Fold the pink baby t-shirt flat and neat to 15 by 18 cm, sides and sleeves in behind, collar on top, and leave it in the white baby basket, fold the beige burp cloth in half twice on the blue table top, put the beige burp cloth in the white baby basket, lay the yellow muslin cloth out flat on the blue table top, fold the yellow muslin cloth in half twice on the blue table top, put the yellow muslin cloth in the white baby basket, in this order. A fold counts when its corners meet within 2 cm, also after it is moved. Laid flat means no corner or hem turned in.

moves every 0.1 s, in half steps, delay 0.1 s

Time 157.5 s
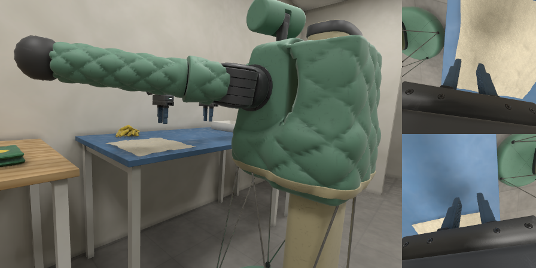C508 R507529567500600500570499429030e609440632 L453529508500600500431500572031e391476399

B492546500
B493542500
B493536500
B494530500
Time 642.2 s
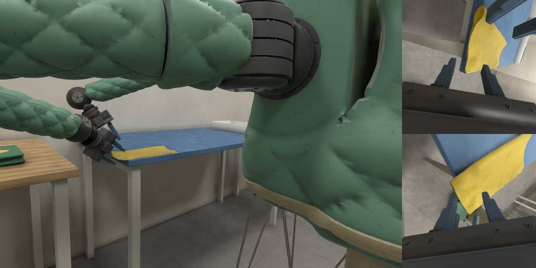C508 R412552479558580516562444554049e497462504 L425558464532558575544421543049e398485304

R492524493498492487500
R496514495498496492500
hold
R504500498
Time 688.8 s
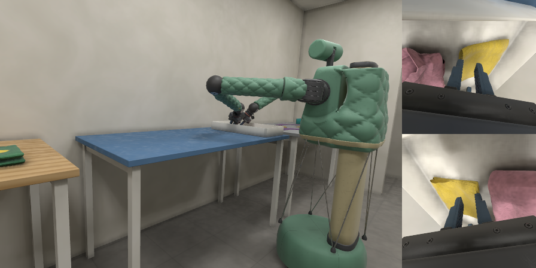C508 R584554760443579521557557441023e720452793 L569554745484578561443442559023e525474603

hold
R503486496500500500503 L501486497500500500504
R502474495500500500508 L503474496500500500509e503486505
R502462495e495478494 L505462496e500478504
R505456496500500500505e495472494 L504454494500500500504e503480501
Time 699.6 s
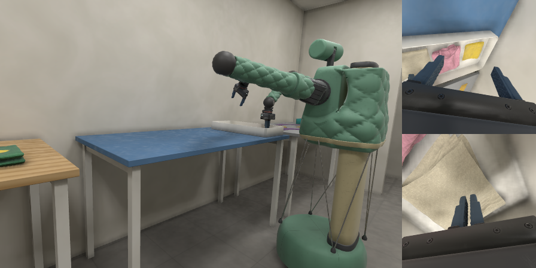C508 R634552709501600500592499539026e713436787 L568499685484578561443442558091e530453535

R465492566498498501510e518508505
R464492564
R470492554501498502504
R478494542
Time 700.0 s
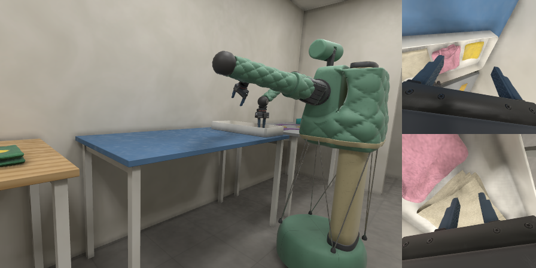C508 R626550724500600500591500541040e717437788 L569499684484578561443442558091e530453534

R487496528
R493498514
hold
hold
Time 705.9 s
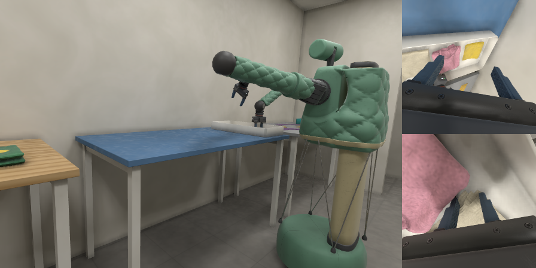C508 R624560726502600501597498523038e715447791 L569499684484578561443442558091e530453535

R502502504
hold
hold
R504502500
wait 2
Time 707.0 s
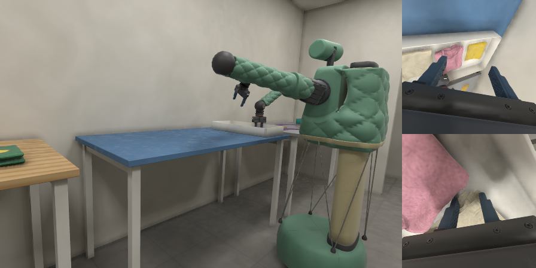C508 R625560726502600501597498524038e715447791 L573502684486580559443445561073e529453538

R507502497 L558536497488504494489
R507502497 L564542496488506493500
R505500497 L564544496487506491490
R504496498 L566544495486506493500
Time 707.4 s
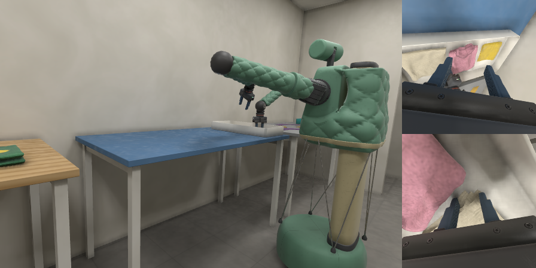C508 R626560725502600501597498524038e715447791 L585511683493585551442454568053e527452548

R502490499500500500503 L567546497486506493490e488498568
R503480501 L565546498485506492500e488502568
R504474500 L560542496488506493493e493506563
R504478500501502502500 L556538496488504494500
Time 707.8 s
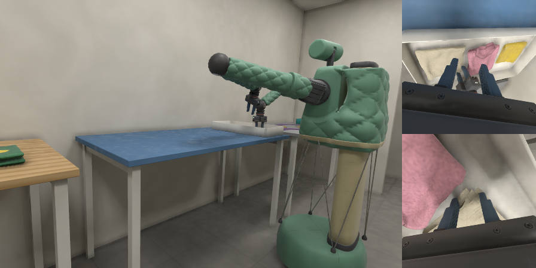C508 R626557725502600501597498524041e717445790 L600522683500591541443466575035e525451561

R501480502501506502495 L554536497488504494492
R502482504498512501500 L553538499488506493500
R503486505498516501491 L553540499488506493492
R503486507501520502500 L553540499488506493500e498514565
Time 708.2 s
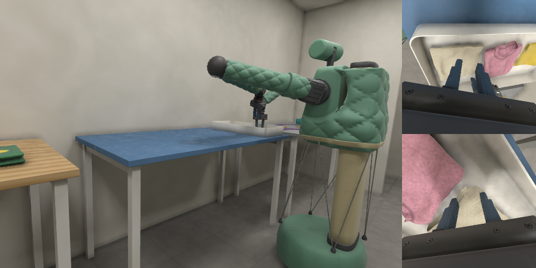C508 R626554726502600500598498518032e719444791 L610530682506594534445475579019e524454575

R503486507501522502500 L552538497488506494493e501514566
R503488505499522503500 L552538497488504494500e500520564
R502492504499518503500 L547538497488504494497e499524558
R501494502 L539536499491504495500e503524552
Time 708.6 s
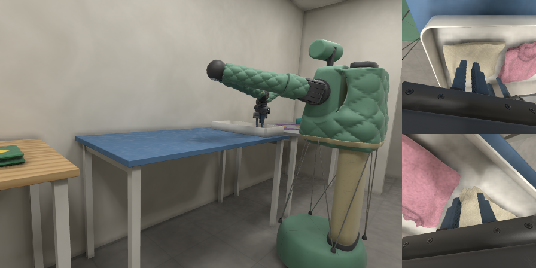C508 R627552728500600500600500502032e722443791 L621539682511596525446485583007e524456589

R500496500500504500497 L535534499493504494500e500526542
R502498499500502500497 L526532499496504495500e503528534
L521532499496504497493
L518530500496504497500
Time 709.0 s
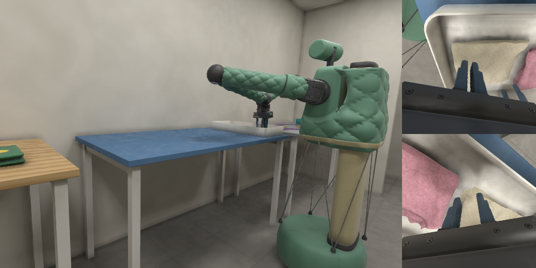C508 R627551728500600500600500499029e722443791 L628547682515597519449491585000e525461598

L513528500496502497500
L511524499499502498500
L508516498499502498500
L505506497
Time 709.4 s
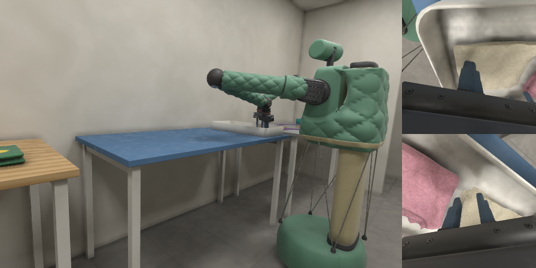C508 R627551728500600500600500499029e722443791 L630554683517597517450493587000e525466601

hold
hold
hold
R500502500 L499502498499500503500
R501508502501502497500 L499506498495500504500
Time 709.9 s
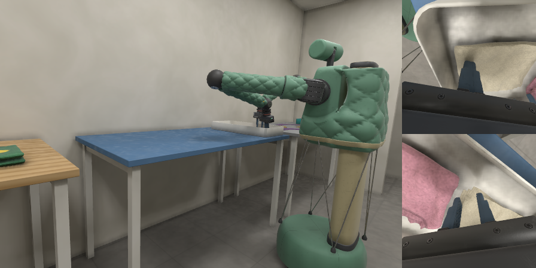C508 R627552728500600500600500499029e722443791 L631554683517597517451494587000e525466602

R504514503501506497500e481508498 L502510499494500507500
R504520503501508497497 L502512499493500508500
R503520501499506498500 L502514499493500508500
R503516501499504498500 L502512499494500507500e505498524
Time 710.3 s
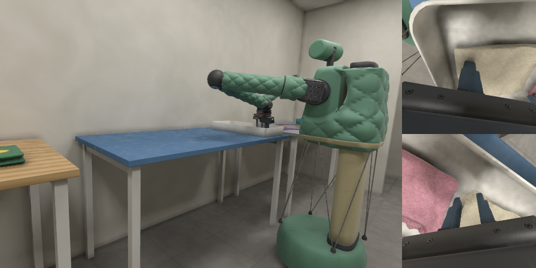C508 R627556729502600500600498495026e720445791 L630557683512599512451496587000e527465608

R501512502 L501512497e506502517
R500508500 L501508497
R501506497 L501506497
R501506497 L501504497
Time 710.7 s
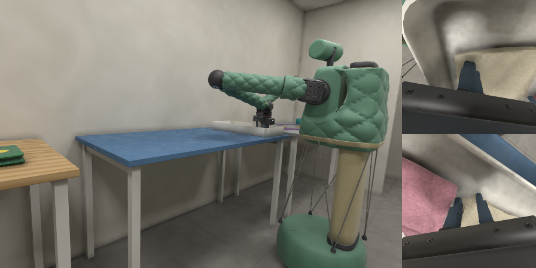C508 R627559729502600500600498493026e720446791 L631560683510599510451496587000e527465611

R501506497
R499504498
R499502498
R501502497
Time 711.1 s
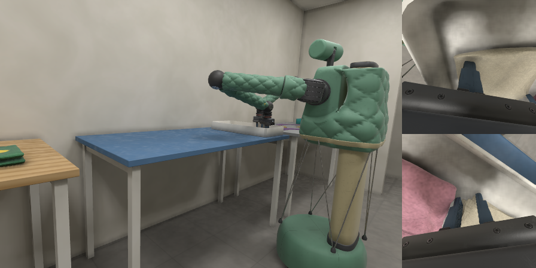C508 R627560729502600500600498493026e719447791 L631560683510599510451496587000e527465611

hold
hold
R500502500500500500497
R501502502500500500493
R501502502
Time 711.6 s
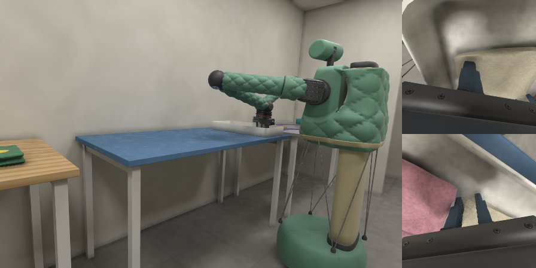C508 R627560730503600499600497493019e719447791 L631560683510599510451496587000e527465611

R501502502502502499497
R502502504
R502502504500500500496
R502502504500500500500
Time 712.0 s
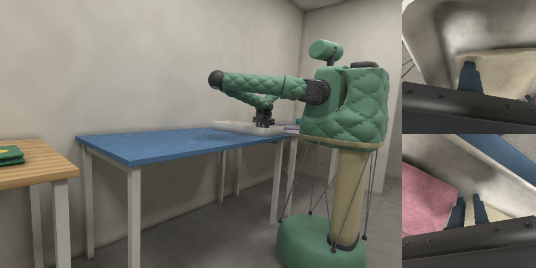C508 R627560730503600499600497493013e720447792 L631560683510599510451496587000e527465611

hold
R502502499502500499500
R502502499
hold
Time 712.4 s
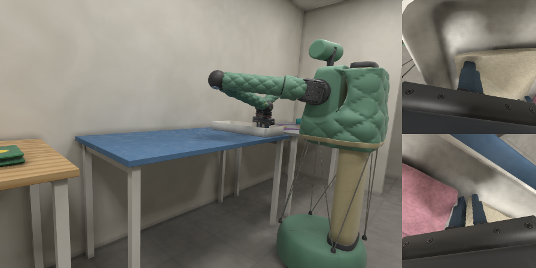C508 R627560731504600500600496493013e720447792 L631560683510599510451496587000e527465611

hold
R502500499
R502498499
R502496499
R501492497500500500503
R501488497
R501484497500500500508
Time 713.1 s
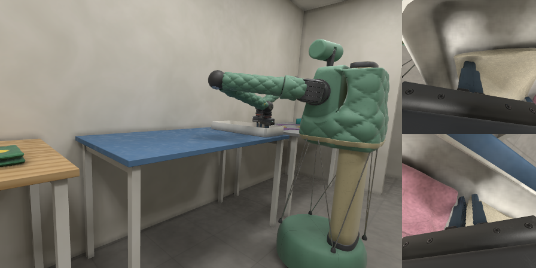C508 R627559731504600499600496492016e720447792 L631560683510599510451496587000e527465611

R501482497e494492496
R499480498500500500506
R498476496501500502500
R499474494502500504503
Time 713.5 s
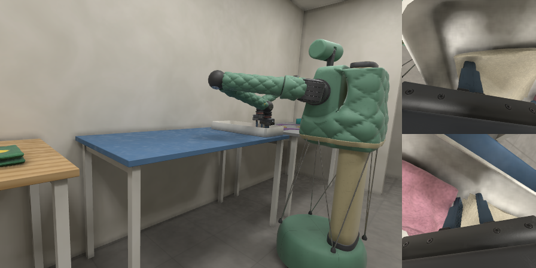C508 R627555731503600500600497492027e721444791 L631560683510599510451496587000e527465611

R498476492501500506500
R497482493
R498488496
hold
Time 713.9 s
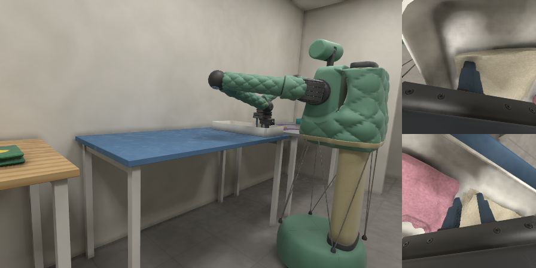C508 R627551730500600500600500492030e723443791 L631560683510599510451496587000e527465611

hold
R498502496500494500500
R497506495502484499497
R497510493501476497500
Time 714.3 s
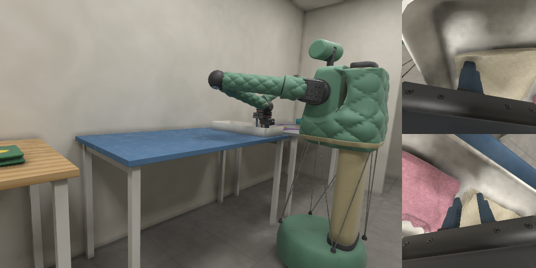C508 R626552730501600500600499498030e722443791 L631560683510599510451496587000e527465611

R494514492501472497500e473512499
R494516492501470497500e473510499
R497516493501472497500e472512498
R497514495499482498500e477514498
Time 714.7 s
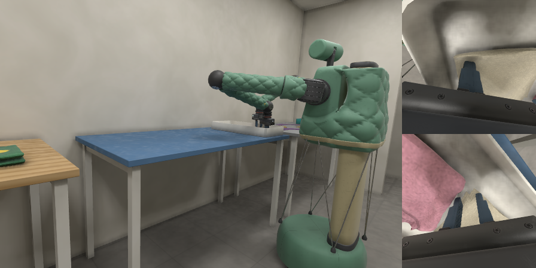C508 R625556729503600501598497519027e717445790 L631560683510599510451496587000e527465611

R498512496499490498500
R501508497
R502506499
R502504499
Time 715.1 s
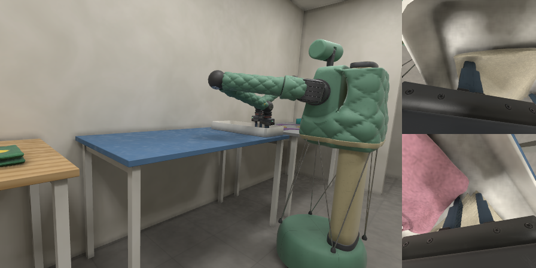C508 R625559728504600501597496524027e716446790 L631560683510599510451496587000e527465611

R501504497
R501504497
R501504497
R501504497
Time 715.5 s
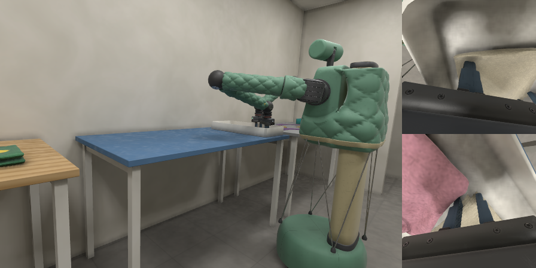C508 R625560728504600501597496524027e715447791 L631560683510599510451496587000e527465611

hold
hold
R500502500500496500496
R501504502500492500493
R501504502500490500500
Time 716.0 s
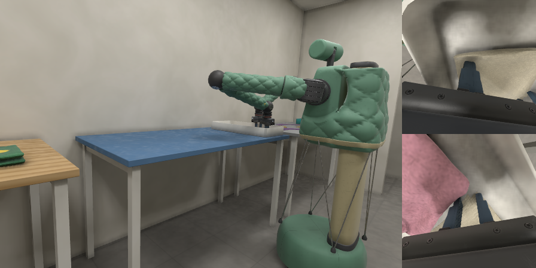C508 R625560729504600500596496528020e716447791 L631560683510599510451496587000e527465611

R501502502502488499495
R500502504502486499500
R500504504502486499496
R500504504502484499500
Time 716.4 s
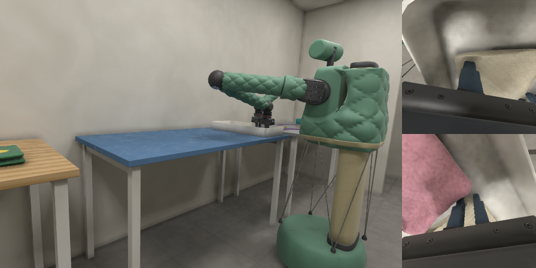C508 R625560729505600501593495537014e715447791 L631560683510599510451496587000e527466611

R499502503500484500500
R501502502500488500500
hold
hold
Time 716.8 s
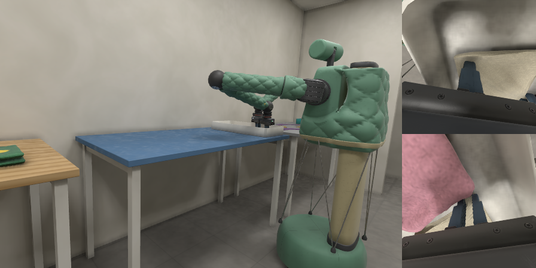C508 R625560730505600501590495544013e715447791 L631560683510599510451496587000e527466611

hold
R502498499e493498499
R502494499
R500490500503500501504
R500486500
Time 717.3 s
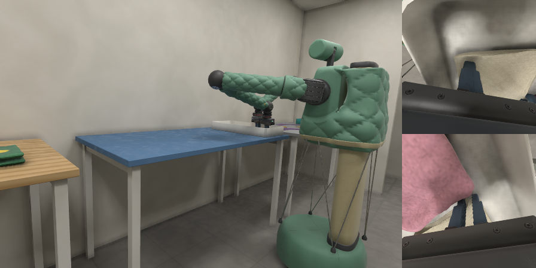C508 R625560730505600502590495544013e715446790 L631560683510599510451496587000e527465611

R501482497500500500511
R501478497500502500500
R503476496501504502510
R505472496499508503500
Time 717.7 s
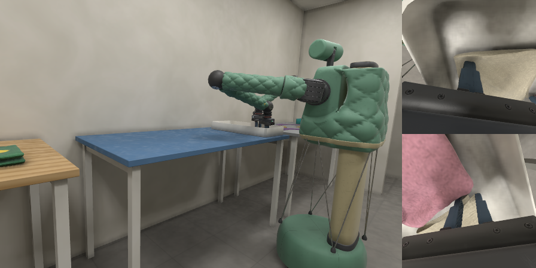C508 R625556730504600502590495543033e717444790 L631560683510599510451496587000e527465611

R508472494498512505506
R509476496498514505500
R507480497498512505500
R503488496
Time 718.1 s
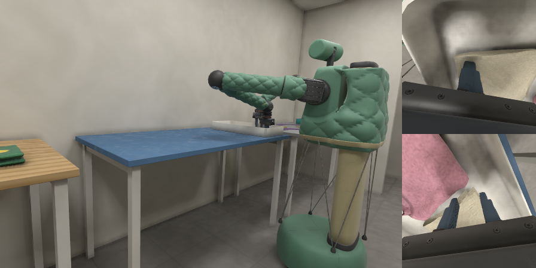C508 R626550729500600500594500534040e723443791 L631560683510599510451496587000e527465611

hold
hold
hold
R501498502500494500500e489498496 L501492497
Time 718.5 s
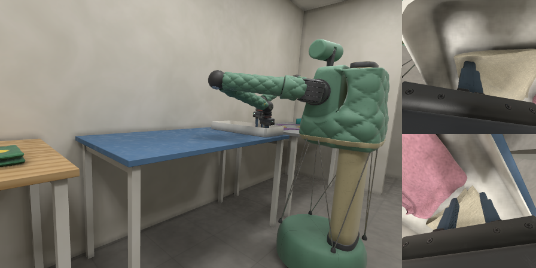C508 R626550729500600500594500533040e723443791 L631560683510599510451496587000e527465611

R502498504501488497496e491500500 L501482497
R501498506501480497500 L501474497
R501502511503472496493 L501472497
R501504515503468496500 L496480502500502500500
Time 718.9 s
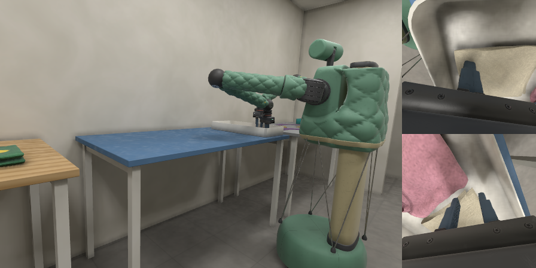C508 R626551731502600501588498547032e723443791 L631555683510599510451496587000e527462609

R501504515503468496500e491506500 L491488509500504500500
R501504511501472497500e491504500 L483494521501510502500
R500504509501478497500 L475496532504516503500
R500506504502486499500 L466496541504520505500
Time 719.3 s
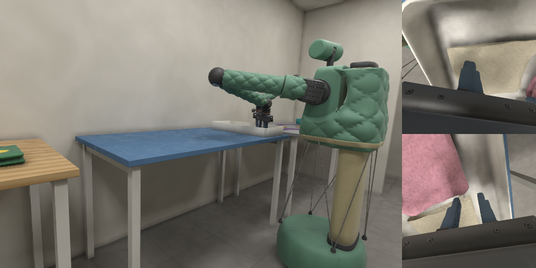C508 R626552734504600503576495564032e722443791 L627554688509599510458495590000e527461609

R502508499 L462496545504522505500e499494498
R501510497 L459496548504522505500e501494502
R501514497 L460496546504520505500e501500502
R501516497 L463496542504518503500e502504504
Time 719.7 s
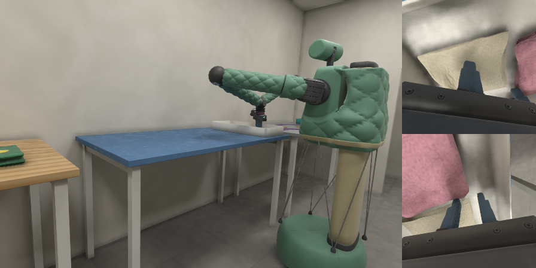C508 R626555735504600503575495566032e721444791 L618554698508599512473491596000e528459609

R501516497 L468496535502516504500
R501514497 L476498525502510504500
R502510499 L485500516503504501500
R502508499 L491506509
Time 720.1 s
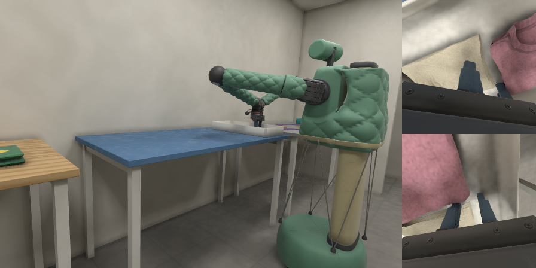C508 R627559735504600503575495566032e721446791 L612554705508599512482489598000e528459610

R501506497 L494512505
R499506498 L495516504
R499504498 L496518502
L497514499
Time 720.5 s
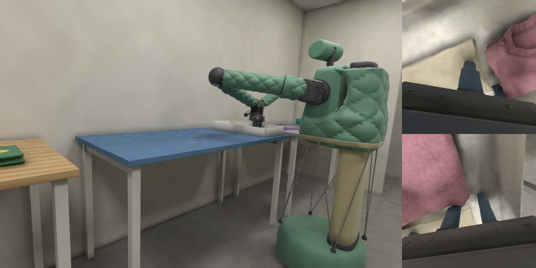C508 R626560735503600503575495566032e720447792 L611557706508599513482489598000e528462610

L499510498
L501506497
L502504499
L502502499
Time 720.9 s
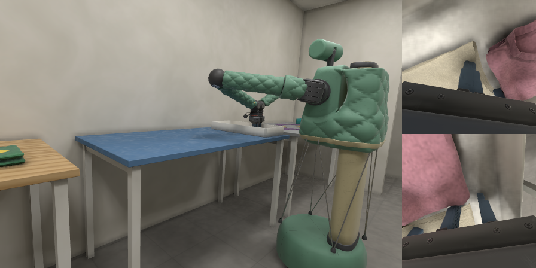C508 R626560735503600503575496566032e720448792 L611560706508599513482489598000e528463611

L501502497
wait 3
L499500498
L498500496
L497500495
L495500494
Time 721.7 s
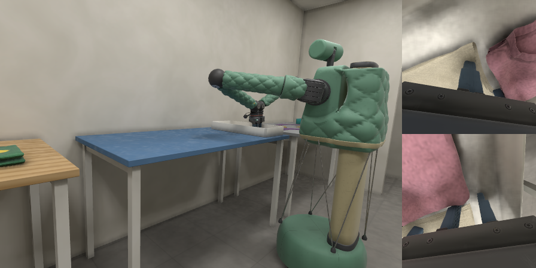C508 R626560735503600503575496566032e720448792 L610560706507599513482489598000e527463610

L492500493
L492500493
L492500493
L492500493
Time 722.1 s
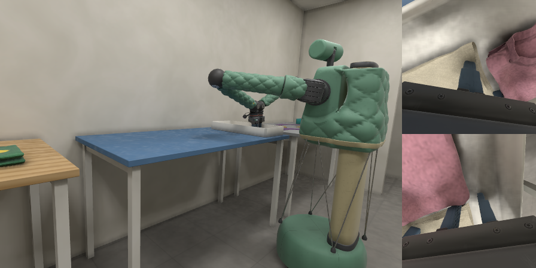C508 R626560735503600503575496566032e720448792 L609560705508599513481489598000e527464608

hold
hold
hold
hold
R502500499 L500498496e503498505
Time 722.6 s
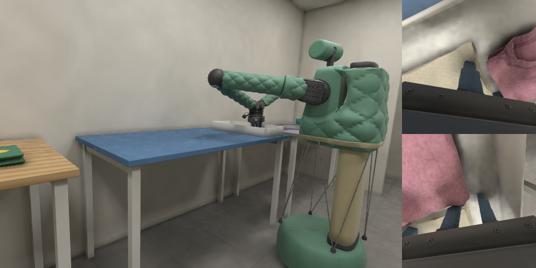C508 R626560735503600503575496566032e720448792 L608560704508599513481489598000e527464607

R502498499 L500496496
R501494497 L501490497
R501488497502500499497 L501484497500500500510
R503478496 L501474497500500500507
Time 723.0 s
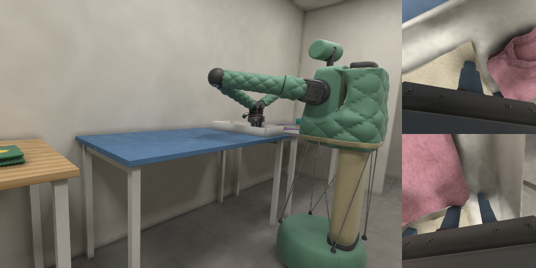C508 R626560735504600503575495566032e720447792 L608559704508599513481489598000e527462607

R503472496500500500500e498488496 L501466497500500500509
R505470496 L502458499
R504468494500500500506 L501454497500500500515
R505472491500504500500 L497452493500498500500
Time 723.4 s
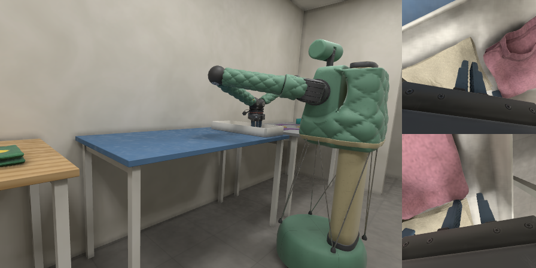C508 R627553734504600503575495566030e723443791 L608550704508599512481489598019e527457605

R505476491498512501516 L490452489503496501513
R506480488499518503500 L486450480504492500500e494480459
R507480486499524503510 L482444471506490499513e494478445
R508480485497526504500 L477442465508488498500e491486431
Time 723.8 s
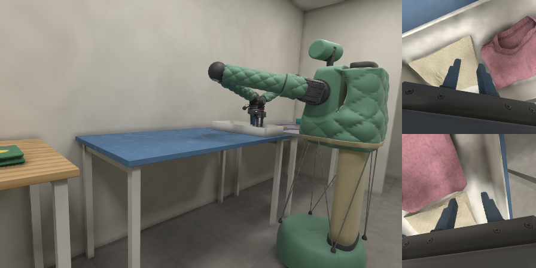C508 R628549732502600502583497556055e725441791 L605539700507599516476486596045e526452596

R507484486497526504504 L473444462511484499512e493488424
R506488488499522503500 L473448462511484499500e494492423
R503492492499514503500 L473450462510486498510e497496424
R501496497498506501500 L475458466507486497500e498500430
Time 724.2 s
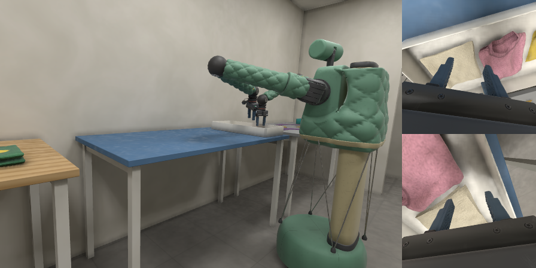C508 R629547730500600500590499543059e727441791 L599529693506597524467480592066e525449578

R502498499500502500500 L479464470508488498503e501500442
R502498499 L485474478506492499500
L491482486504494498500
L497490493
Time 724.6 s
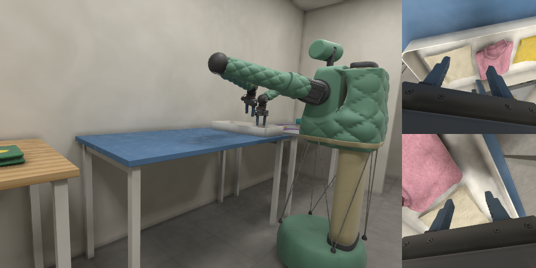C508 R629546730500600500591500541059e728441791 L595522688505596529459475588070e526448567

hold
hold
hold
hold
R502484499500500500503 L497494493501500502503
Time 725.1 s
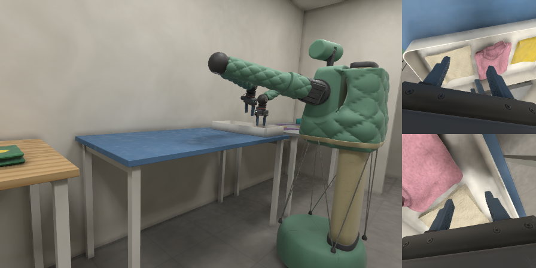C508 R629546730500600500591500541059e727441791 L595521687505595529458476588070e526448566

R502470499500500500510 L490488487501500502506
R502452499e506480495 L481478478501502502500
R501438497500500500516e510472493 L471470472501502502506
R501434497e512476492 L463464464504502503500
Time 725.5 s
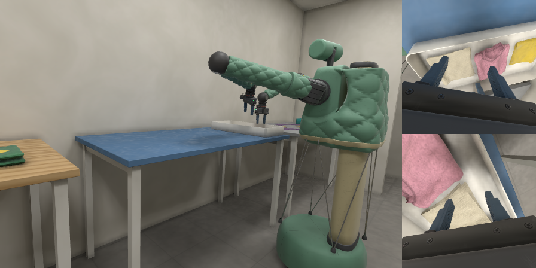C508 R629537730500600500591500541059e730436789 L590517683504595530459474588082e526448558

R504436498500500500521e514480493 L459460460504502503506
R509438505501504502500e524482495 L453456456502504504500
R517440507502506504505e537484498 L453454456503504505506
R533442513501510506500e553488495 L455456457503502505500
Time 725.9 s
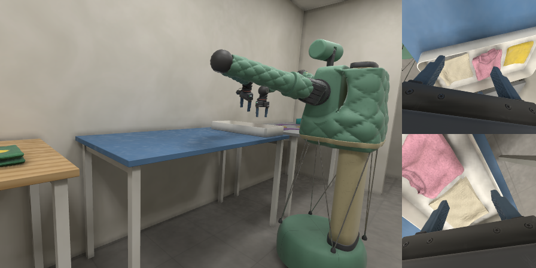C508 R631524731498600501592501539086e738431788 L579509674502595532462471588094e529450540

R544442519502516508505 L461460459502502504504
R554438525501520511500 L462462463502502504500
R559440525502520513505 L467466469502502504500
R561444526502520513500e601510489 L477476480
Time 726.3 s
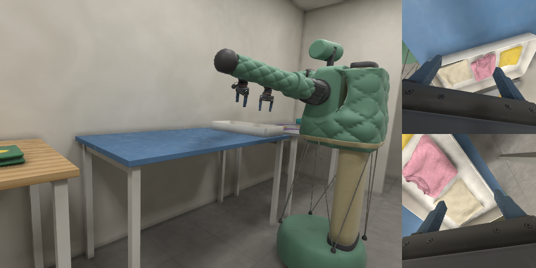C508 R640512735492600502596507528096e759430787 L572502666501594534464469588098e533453526

R559450527501522511503 L487486486
R554454525499520512500 L495492494
R548462521501516511500 L499496498500500500503
R536472516501512506500
